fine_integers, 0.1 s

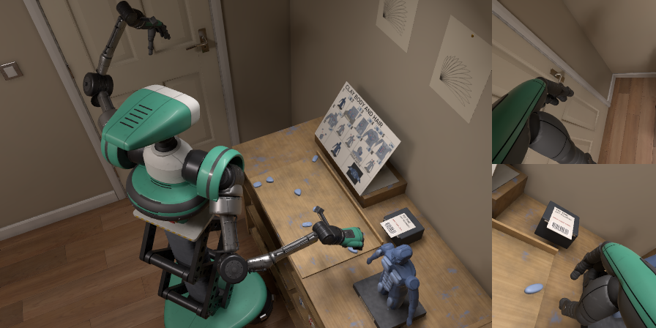R 181 -626 135, 17 -4 -98, 64 -75 14, 18, tips 15 23 124, 15 70 125, 6 44 74, -10 40 66, -21 39 60. L 431 306 628, 0 0 -100, -100 0 0, 96, tips 15 12 123, 21 -106 124, 4 -106 125, -13 -107 122, -28 -104 102. Base. Camera -758 -822 1633, 56 37 -74, 47 -88 -9
18107,-62645,13461,28416,10625,2157,1814,1531,2350,12438,1494,6962,12501,614,4367,7449,-980,4038,6622,-2080,3883,5976,43133,30596,62833,22210,-22204,1,9600,1504,1201,12308,2108,-10567,12423,399,-10620,12530,-1252,-10690,12154,-2812,-10439,10221,0,0,0

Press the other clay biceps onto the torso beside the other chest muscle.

19848,-62631,12409,27844,14064,169,1812,1520,2362,12433,1464,6974,12496,601,4365,7456,-984,4040,6655,-2053,3886,5975,43110,30571,62892,22212,-22207,-2,9600,1504,1201,12308,2108,-10566,12423,399,-10620,12530,-1252,-10691,12154,-2812,-10438,10221,4,-7,3
